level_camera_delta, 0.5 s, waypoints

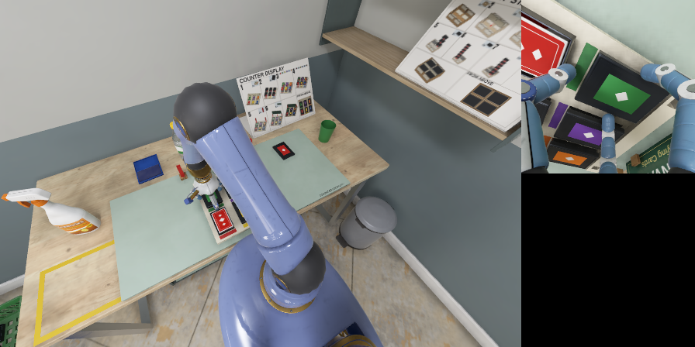R -197 731 417, 0 100 2, -48 -2 88, 81, tips 0 -49 147, 42 25 147, -42 25 147. Base. Camera 780, 0 81 59, 100 0 0

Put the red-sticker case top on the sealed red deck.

R499488504500500500509t500496499i503502500m496502500 B500500500
